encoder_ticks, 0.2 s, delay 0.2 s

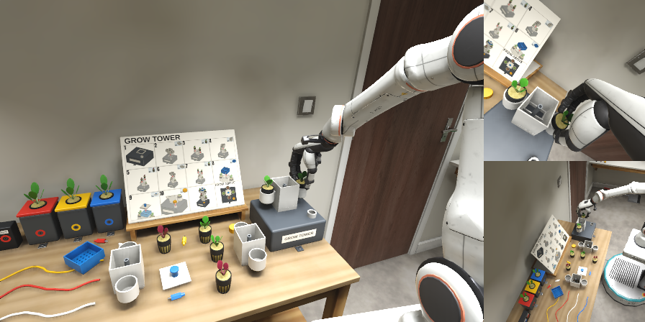R joints 3 9 115 16 24 -37, 648 19 184, 1 0 -100, 99 16 1, 40, tips 20 34 177, 34 95 179, 9 95 178, -15 61 79, -31 59 72. Torso joints 506. Base. Camera -140 394 616, 90 -17 -39, -17 -98 3
2084,2151,3351,2226,2325,1632,40,20,34,177,34,95,179,9,95,178,-15,61,79,-31,59,72,506,0,0,2048

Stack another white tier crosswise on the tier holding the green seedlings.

2076,2117,3333,2160,2379,1678,65,21,21,177,34,111,178,9,110,178,-15,59,84,-31,57,77,506,0,0,2048
